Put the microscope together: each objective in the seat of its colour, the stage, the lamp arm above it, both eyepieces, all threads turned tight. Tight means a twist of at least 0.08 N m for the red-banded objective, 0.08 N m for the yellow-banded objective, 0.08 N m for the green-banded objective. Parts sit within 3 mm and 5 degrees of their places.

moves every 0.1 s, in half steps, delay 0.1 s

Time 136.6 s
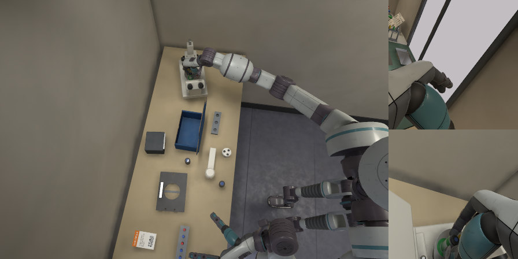C568 R490851494501600500417501555012t522535653i524577655m509556580e617808440 L506734249423546543548498588119t521514652i530370654m506370654e572795175

Rt489500500i510500500m500500503
Rt485506500i514494500m500500503
Rt486509500i512491500
Rt494509500i506491499m500500502
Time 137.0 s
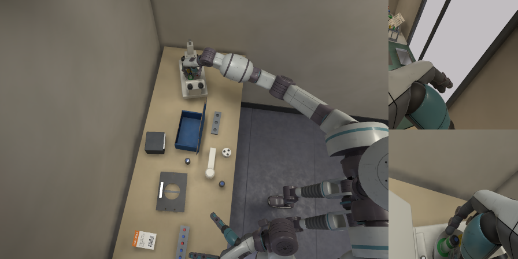C568 R490852494501600500417501555007t506538653i539574655m509556584e617808440 L506734249423546543548498588119t521514652i530370654m506370654e572795175

Rt502510499i498491498
Rt508511499i494490497
Rt510507500m500500501
Ri496494499
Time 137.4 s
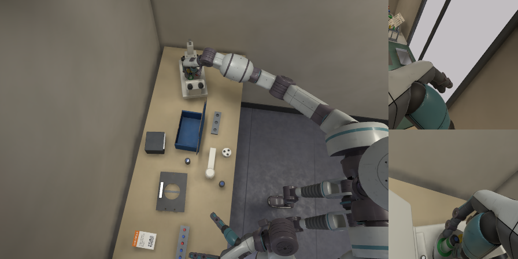C568 R490852494501600500417501555000t507544653i538567654m509556585e617808440 L506734249423546543548498588119t521514652i530370654m506370654e572795175

Rt510505499i495495498
Rt510505498i494495497
Rt512506498i494495497m500500501
Rt512507498i493494497
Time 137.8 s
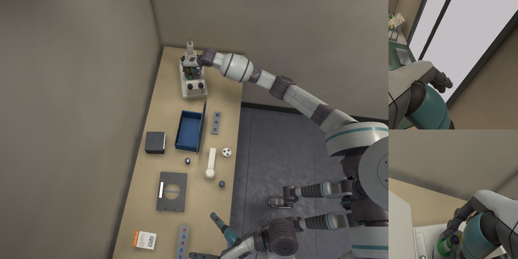C568 R490852494501600500417501555003t511540653i533571655m509556586e617808440 L506734249423547543548498588119t521514652i530370654m506370654e572795175

Rt513508498i494493497
Rt512510497i494492497
Rt511511497
Rt505500499i497501500
